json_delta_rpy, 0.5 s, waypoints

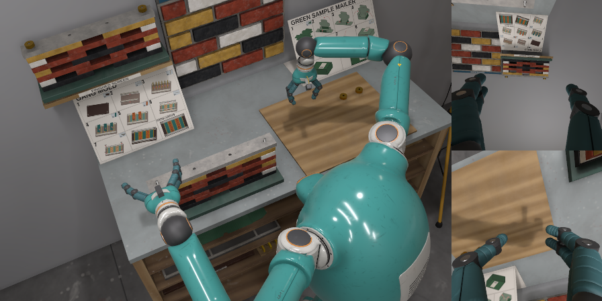R 426 -363 204, 1 1 -100, 66 75 1, 62, tips 0 -41 145, 12 39 147, -12 39 147. L 433 348 460, 88 -41 -24, 42 91 0, 126, tips 0 75 145, 12 -74 147, -12 -74 147. Base. Camera -280 718 1421, 48 -44 -76, -75 -65 -10

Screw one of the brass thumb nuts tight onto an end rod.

{"right": {"position": {"x": -33.5, "y": -195.2, "z": -67.9}, "rotation": {"roll": -0.5, "pitch": 0.5, "yaw": 35.6}, "thumb": {"thumb_x": 0.0, "thumb_y": -0.3, "thumb_z": 0.0}, "index": {"index_x": 0.0, "index_y": 0.1, "index_z": 0.0}, "middle": {"middle_x": 0.0, "middle_y": 0.1, "middle_z": 0.0}}, "left": {"position": {"x": 0.3, "y": -0.1, "z": -0.2}}, "base": {"forward": 0.1, "left": 0.1, "turn_left": 0.0}}
